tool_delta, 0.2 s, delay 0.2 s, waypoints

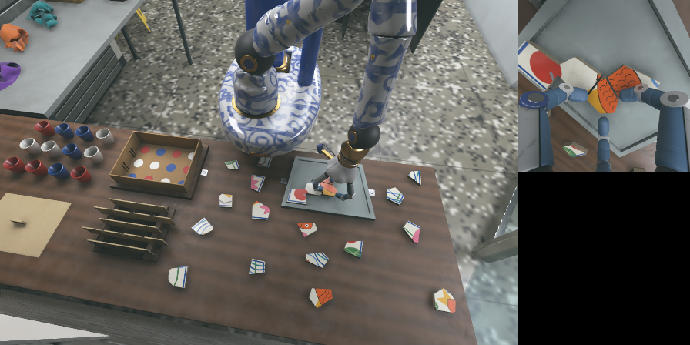R 228 724 388, -11 99 -7, 98 12 17, 49, tips 0 -33 134, 28 16 134, -29 16 134. Base. Camera 753, 0 85 53, 100 0 0

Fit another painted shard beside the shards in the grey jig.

R500500498500501500501t500500500i501501500m500500499 B499500500
